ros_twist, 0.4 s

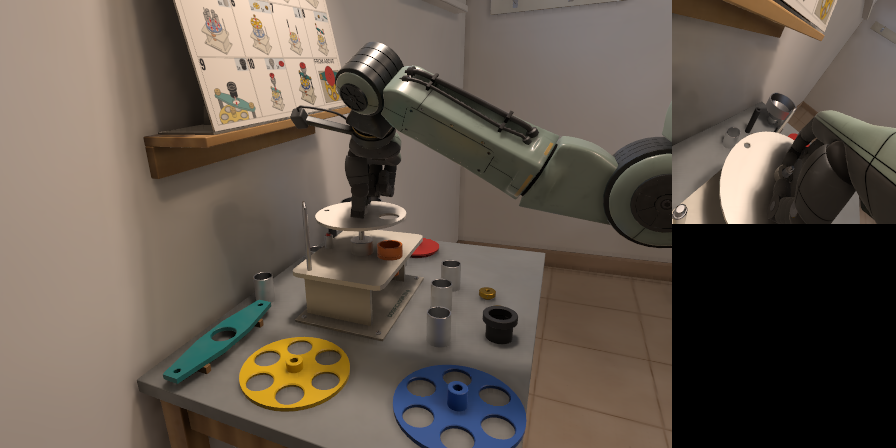R 580 -280 166, 10 -4 -99, -9 -100 4, 8, tips 22 37 128, 24 73 131, 8 54 76, -13 52 67. Camera 500 439 397, 17 -93 -32, -99 -15 -6

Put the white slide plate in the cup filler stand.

twist: {linear: {x: 0.000, y: -0.001, z: -0.078}, angular: {x: 0.00, y: 0.00, z: 0.00}}
gripper: {position: 0.000}
thumb: {thumb_x: 0.000, thumb_y: 0.000, thumb_z: 0.000}
index: {index_x: 0.000, index_y: 0.000, index_z: -0.004}
middle: {middle_x: 0.000, middle_y: 0.000, middle_z: 0.000}
ring: {ring_x: 0.000, ring_y: 0.000, ring_z: 0.000}
